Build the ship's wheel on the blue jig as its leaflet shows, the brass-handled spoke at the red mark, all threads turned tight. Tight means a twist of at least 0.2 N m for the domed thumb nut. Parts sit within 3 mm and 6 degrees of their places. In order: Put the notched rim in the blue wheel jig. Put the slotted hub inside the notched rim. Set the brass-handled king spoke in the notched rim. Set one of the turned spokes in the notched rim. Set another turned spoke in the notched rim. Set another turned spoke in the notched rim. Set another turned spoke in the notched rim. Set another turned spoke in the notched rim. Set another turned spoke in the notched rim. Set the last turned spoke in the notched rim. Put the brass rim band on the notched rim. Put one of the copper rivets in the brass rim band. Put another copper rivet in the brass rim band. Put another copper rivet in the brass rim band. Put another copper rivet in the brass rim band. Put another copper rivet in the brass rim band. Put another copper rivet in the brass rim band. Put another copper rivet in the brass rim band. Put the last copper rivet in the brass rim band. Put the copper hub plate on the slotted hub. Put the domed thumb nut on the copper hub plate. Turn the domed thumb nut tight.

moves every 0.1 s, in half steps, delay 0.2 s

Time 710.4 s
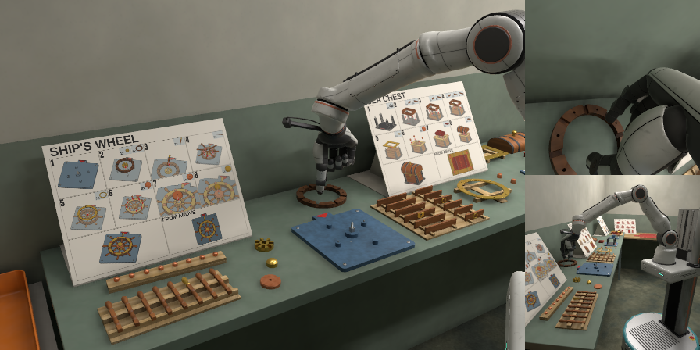C523 R544638569500600500523500597035t530528677i529606678m509562605r486557594l469555585e605527468

R504510498
R501508497
R501508497
R501508497
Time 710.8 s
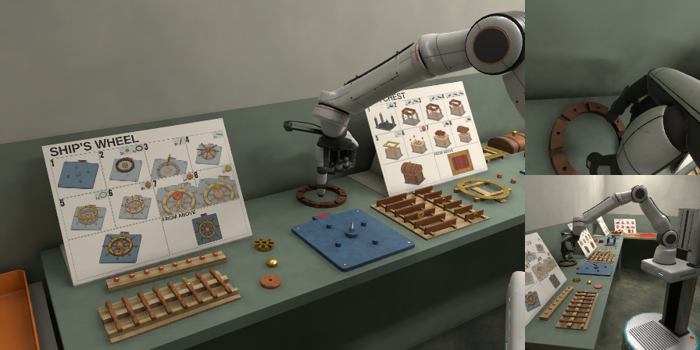C523 R545640569500600500523500597035t530528677i529606678m509562605r486557594l469555585e605528468

R502510499
R502508499
R502506499
R501506497
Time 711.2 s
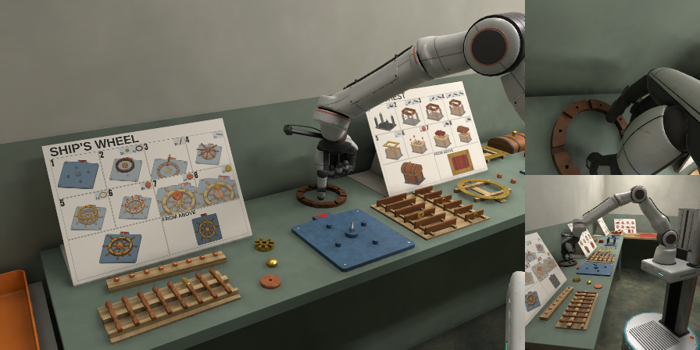C523 R545643569500600500523500597035t530528677i529606678m509562605r486557594l469555585e604529469

R501504497
R501504497
R502504499
R502504499
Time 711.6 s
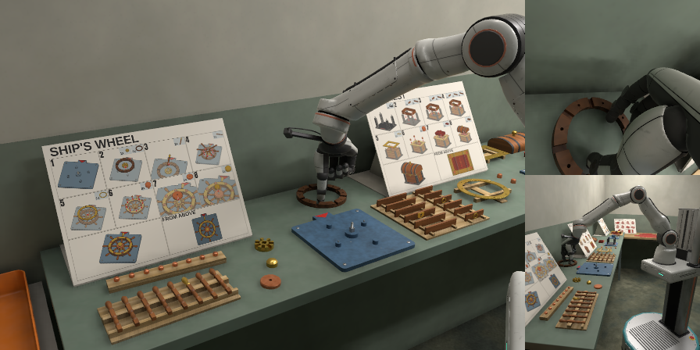C523 R545645569500600500523500597035t530528677i529606678m509562605r486557594l469555585e604529469

R502498499i501500500
Rt499500501
Ri502501500
R501498497
Rt500499500i500501500
Rt500499499i499500500
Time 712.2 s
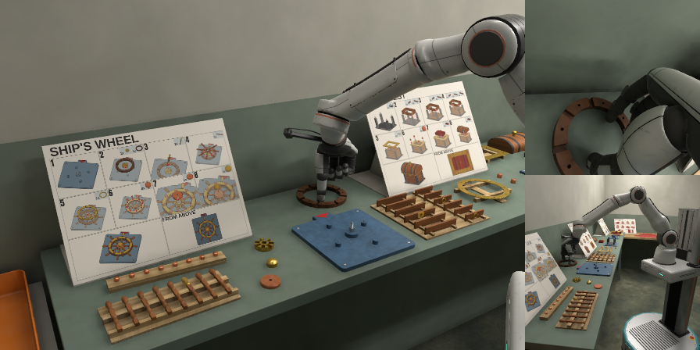C523 R545645569500600500523500597035t530528677i530605678m509562605r486557594l469555585e604529469

Rt503498499
R499498498t503498499
R499496498t500499500i499499500
R499496498t498501500
R499498498
hold
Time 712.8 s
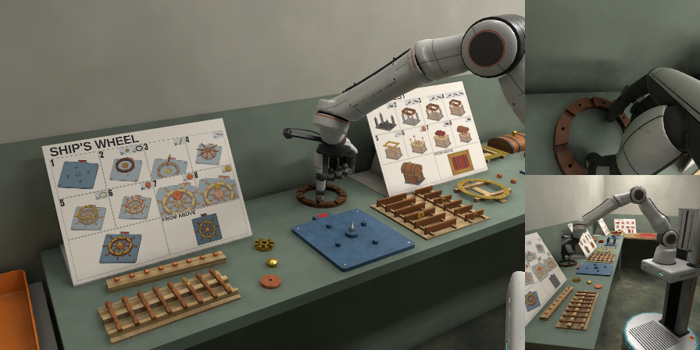C523 R544645569500600500523500597037t532526676i530606678m509562605r486557594l469555585e604529469

hold
hold
Rt500491500i500509500
hold
hold
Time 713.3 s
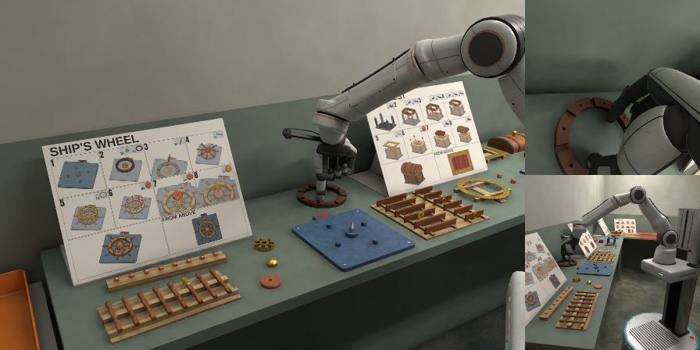C523 R544645569500600500523500597036t530527676i529606678m509562605r486557594l469555585e604529469

Rt500492501i501509500
Rt500488501i501513500
Rt500485500i502514500
Rt501481500i501514500
Rt501478499
Rt501477499i499514500
hold
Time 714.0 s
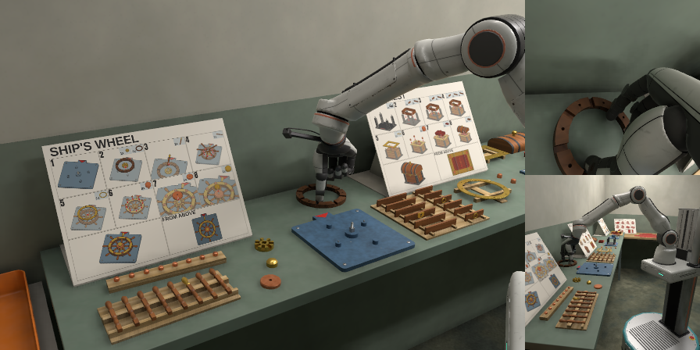C523 R544645569500600500523500597042t532523677i530609678m509562605r486557594l469555585e604529469

hold
hold
R502492499
R501484497
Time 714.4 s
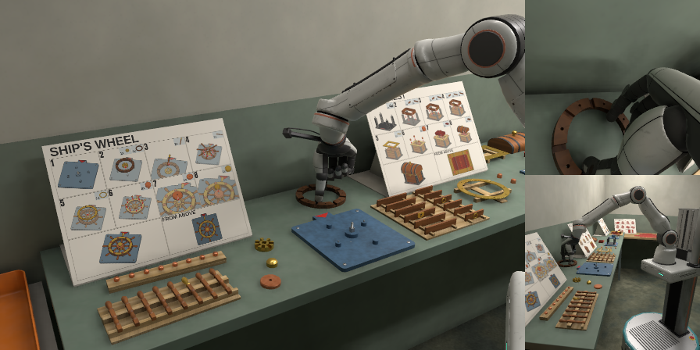C523 R544645569500600499523501597043t533520676i529607677m509562605r486557594l469555585e604529469

R502470495
R503456488500504500500
R508440464500512500500
R514432434500522500500
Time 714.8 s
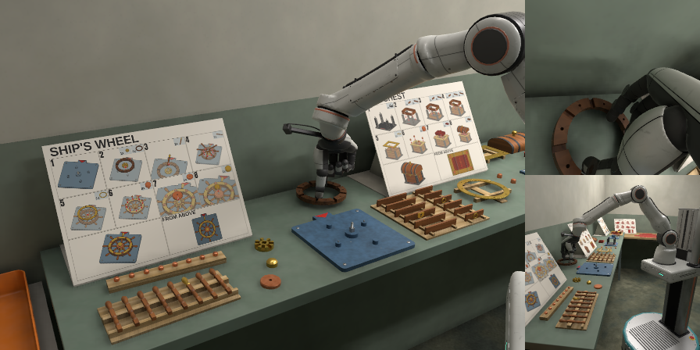C523 R544642569500600500523500597043t533520676i529607677m509562605r486557594l469555585e605528468

R519440408500532500500
R521456392500538500500
R520474381497542499500
R523486377497542497500
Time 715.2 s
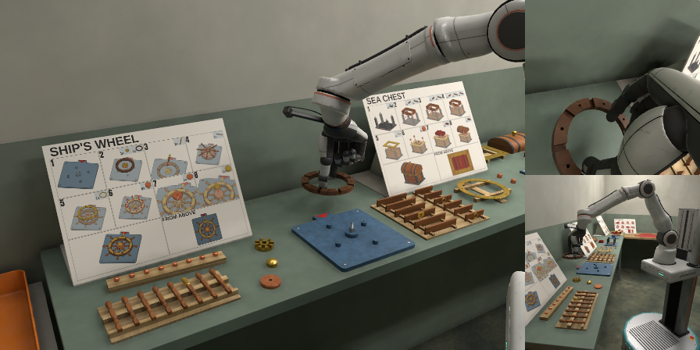C523 R547629556499600501538500593043t533520676i529607677m509562605r486557594l469555585e609521459

R525500377497542497500
R525512381497542499500
R524528388496540500500
R520542403495534498500
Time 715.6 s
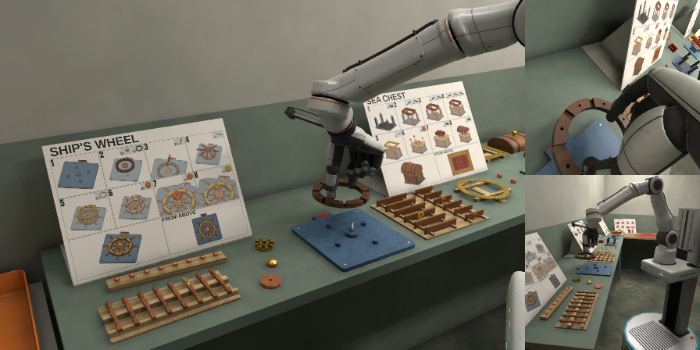C523 R553625526499600502568499573043t533520676i529607677m509562605r486557594l469555585e612515448

R514546434497524497500
R508544465497512497500
R505528487496504500500
hold
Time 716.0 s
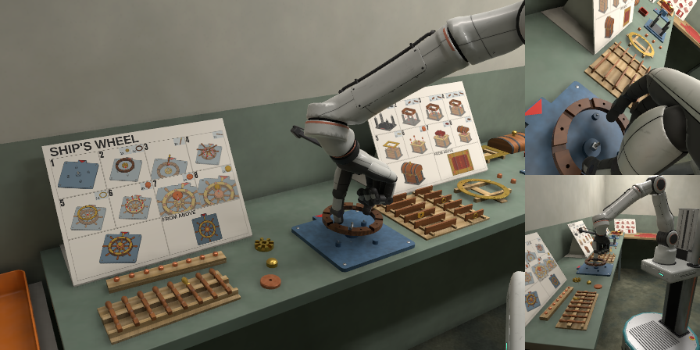C523 R556633510499600503582499557043t533520676i529607677m509562605r486557594l469555585e611515444

hold
hold
hold
R500504500
R498508501499500498500
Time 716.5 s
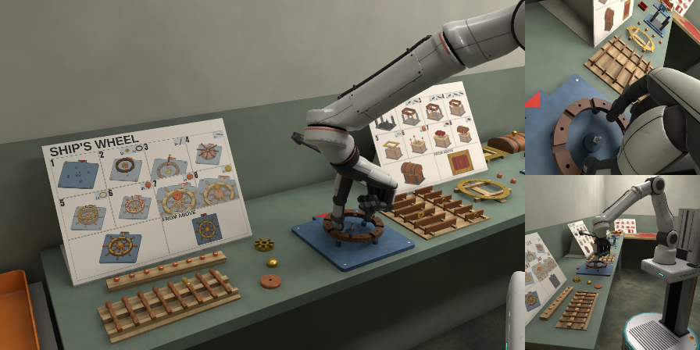C523 R556636508499600501583500556043t533520676i529607677m509562605r486557594l469555585e609516444

R498506501
R500504500
R502502499
R502502499
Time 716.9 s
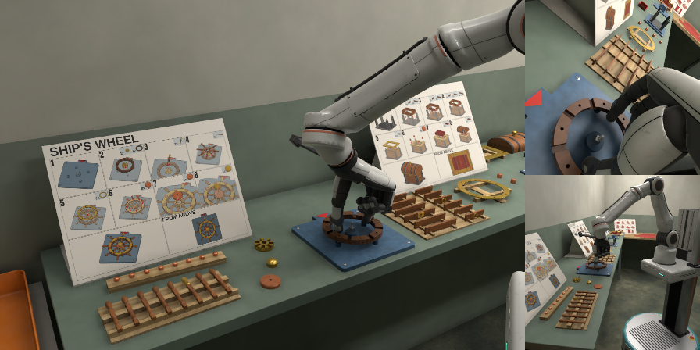C523 R556638508500600500583499556043t533520676i529607677m509562605r486557594l469555585e608517445

R502502499
R503504501
R503504501
R502504499
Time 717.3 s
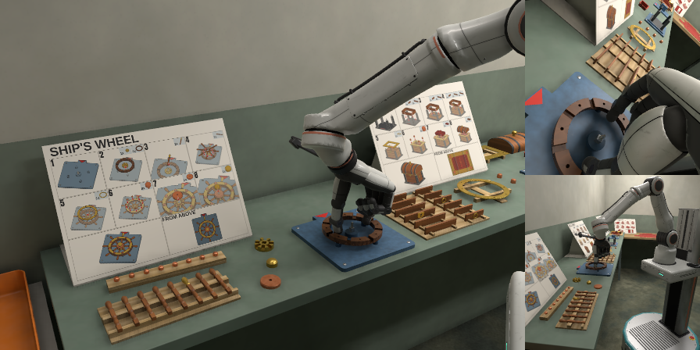C523 R556639508500600500583500556043t534520676i529607677m509562605r486557594l469555585e608517445

hold
R502498499
hold
hold
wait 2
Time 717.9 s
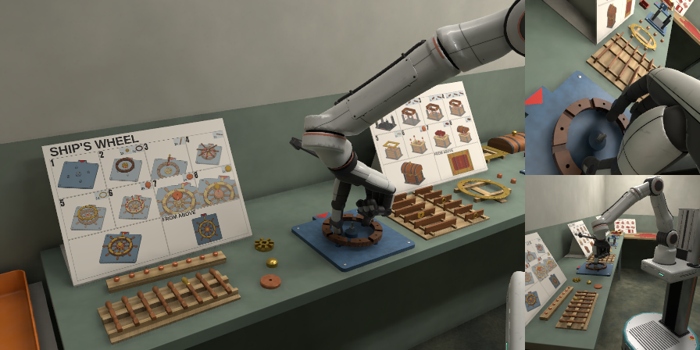C523 R556639508500600500583500556043t534520676i529607677m509562605r486557594l469555585e607517445

hold
Rt498502501i501493501
Rt499506500i501494501
Rt502506500
Rt501504500
Rt497502500
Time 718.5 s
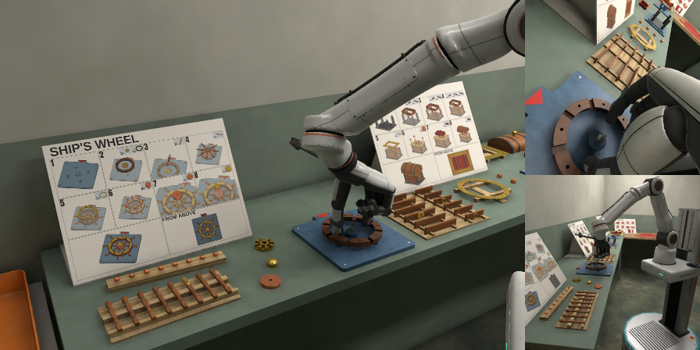C523 R556639508500600500583500556038t532523677i530602678m509562605r486557594l469555585e607517445

Rt494501500
hold
hold
hold
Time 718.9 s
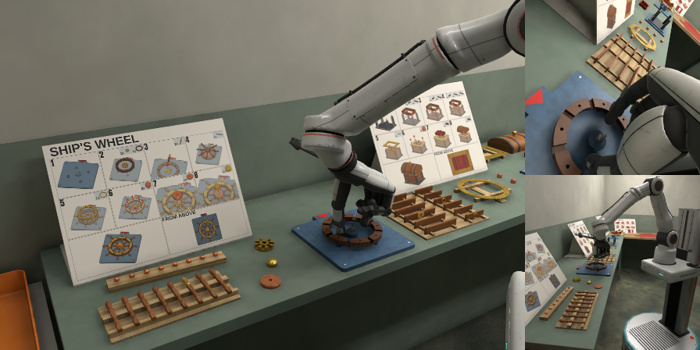C523 R556639508500600500583500556034t530526677i530601678m509562605r486557594l469555585e607517445

R502480499t495498496i491506490
R497462497500498500500t493499491i492502482
R469454494501486502500i494505491
R432458491500470500500t497501491i499500492
R400470488500454500500t500503491
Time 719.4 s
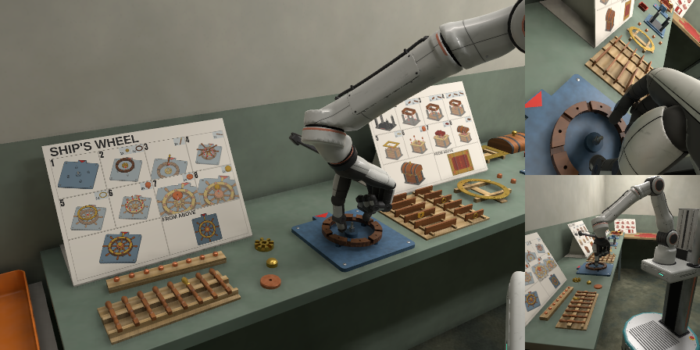C523 R555635508500600500583500556035t524526673i523603668m509562605r486557594l469555585e609516444

R377486486498442501500t502515489i502486492
R365502483499436503500t502509492i502493496
R367516484499438503500t502500496i500502498
R373534486500440504500t500492501i499508503
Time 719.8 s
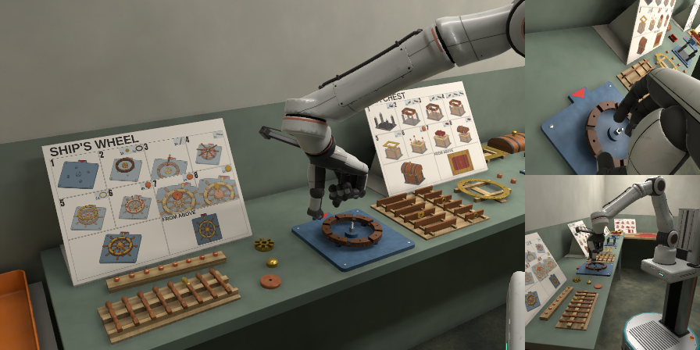C523 R534629505501600499560500580028t523532660i523600659m509562605r486557594l469555585e605518442

R389548489500448504500t499494502
R428554491500466504500
R465550496501482506500
R488532499
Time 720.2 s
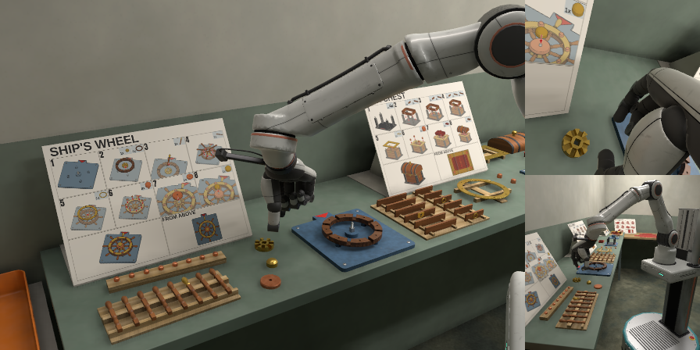C523 R507636502502600499520501598031t524531658i523603660m509562605r486557594l469555585e593525442

hold
hold
hold
R503500501500500500500
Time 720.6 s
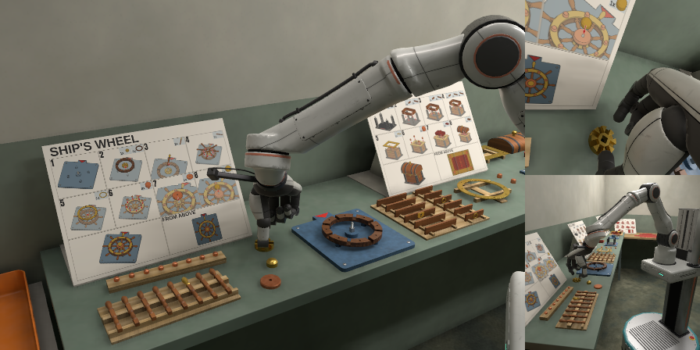C523 R501643501500600499512501599031t523530658i523603660m509562605r486557594l469555585e590527442

hold
R502502499
R500504500
R501508502
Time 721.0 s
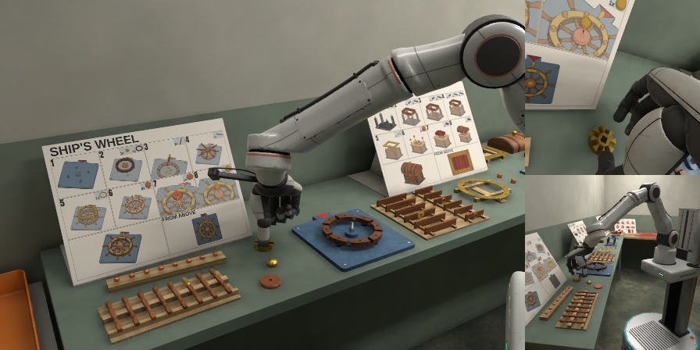C523 R502643501500600499512501599031t523530658i523603660m509562605r486557594l469555585e590527442

R501510502
R503510501
R503508501
R503506501
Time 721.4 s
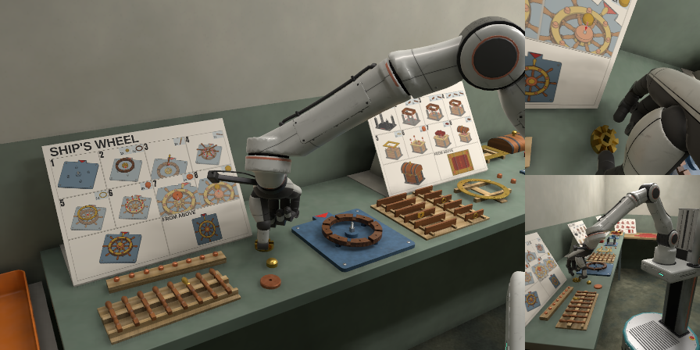C523 R501645501500600499512501599031t523530658i523603660m509562605r486557594l469555585e589528443

R502506499
R502508499
R502508499
R503506501
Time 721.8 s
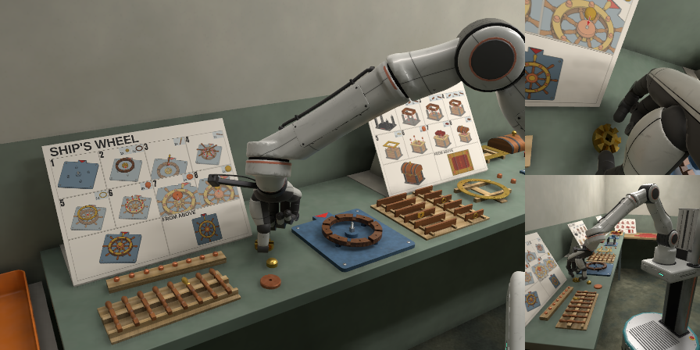C523 R501647502500600499512501599031t523530658i523603660m509562605r486557594l469555585e588529443

R503504501
R502504499500502500500
R502502499
R503498501
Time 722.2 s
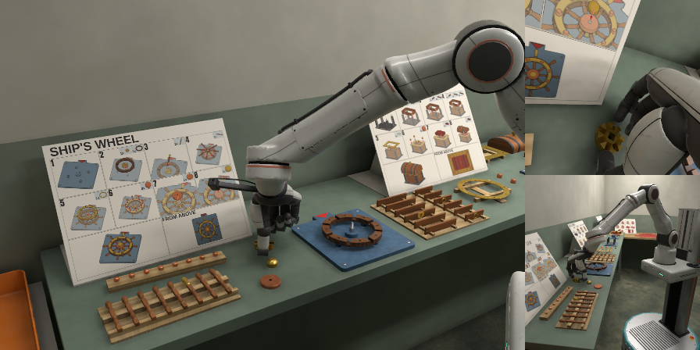C523 R501649502500600499512501599031t523530658i523603660m509562605r486557594l469555585e587530443

R502498499
Ri499500500
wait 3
Rt500501497i500499497
R501496502500498500500t501505496i501495496
hold
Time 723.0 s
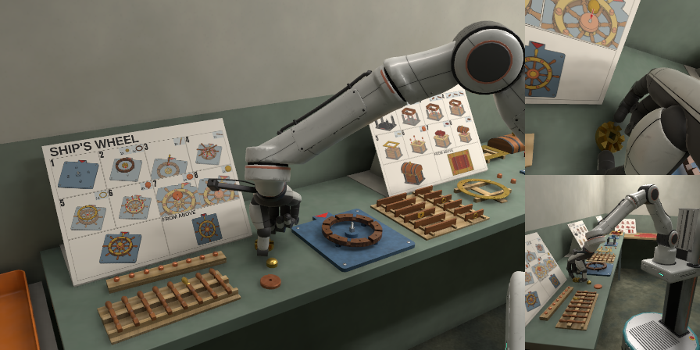C523 R501649501500600499512501599031t523530658i522603660m509562605r486557594l469555585e587530443

Ri500496499
Ri501495500
Rt500502500
Rt500505500i500495500
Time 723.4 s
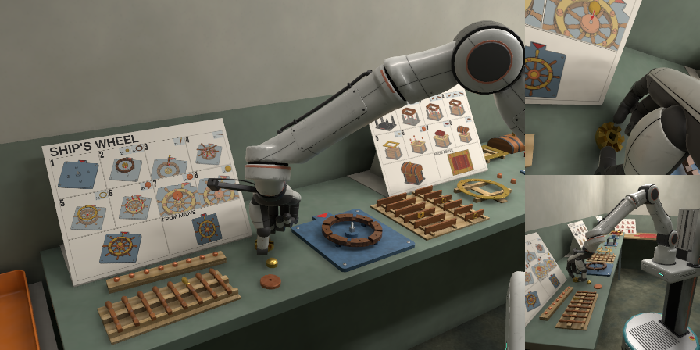C523 R501649502500600499511501599024t524535654i524598656m509562605r486557594l469555585e587530443

Rt500503500i500498500
Rt501507498i501494497m500500497r500500497l501501497
Rt501512496i502489495m500500495r500500496l501501496
Rt501513496i502487495r500500496
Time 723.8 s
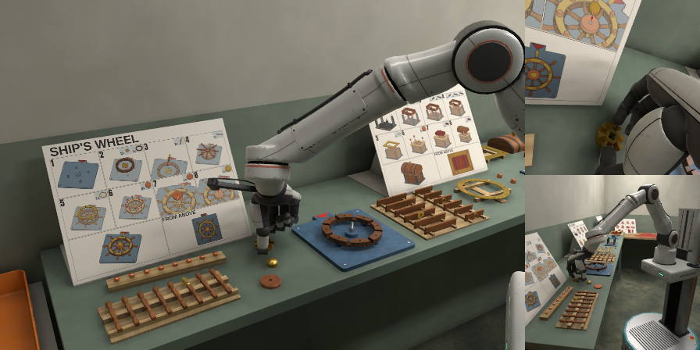C523 R501649502500600499512501599022t524536655i524595657m509562605r486557594l469555585e587530443

Rt501514496m500500495r500500496l501501496
Rm500500496r500500496
Rm500500496r500500496l501501497
R502494499i502486494m500500496r500501496l500501497
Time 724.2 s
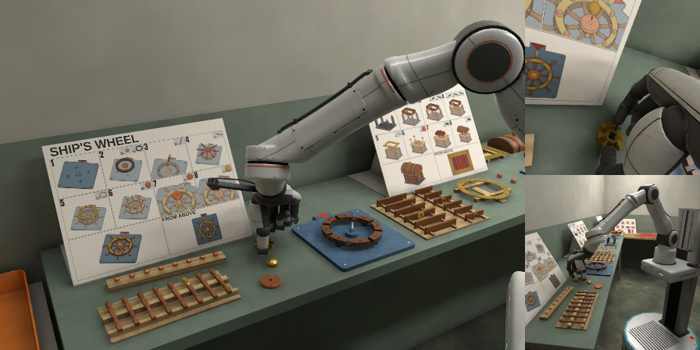C523 R501649502500600499512501599021t524536655i524595657m509562600r486557589l470557580e587530443

R502488499m500500496r500501496l500501497
R505472502500498500500m500500496r499501496l500501497
R508452507500492500500t501514495m501501496r499501497l500501497
R522436519500474500500t501515494r499501497l500501497
